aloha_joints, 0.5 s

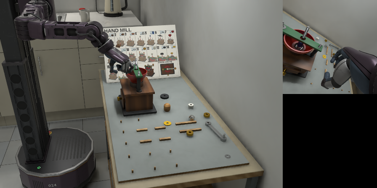R joints 86 91 -86 79 88 -53 4, 439 -564 214, 0 1 -100, 97 -25 0, 18, tips 14 18 90, 14 61 91, 5 37 62, -8 34 55, -18 33 50. Torso joints 683. Base. Camera 380 -1583 656, 12 88 -46, 99 -14 0
[1.501, 1.592, -1.507, 1.386, 1.543, -0.924, 0.062, 0.23, 0.014, 0.018, 0.090, 0.014, 0.061, 0.091, 0.005, 0.037, 0.062, -0.008, 0.034, 0.055, -0.018, 0.033, 0.050, 0.683, 0.000, 0.000, 0.000]

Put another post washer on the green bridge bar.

[1.501, 1.592, -1.507, 1.384, 1.543, -0.925, 0.061, 0.23, 0.014, 0.018, 0.090, 0.014, 0.061, 0.091, 0.005, 0.037, 0.062, -0.008, 0.034, 0.055, -0.018, 0.033, 0.050, 0.683, -0.010, -0.056, 0.053]
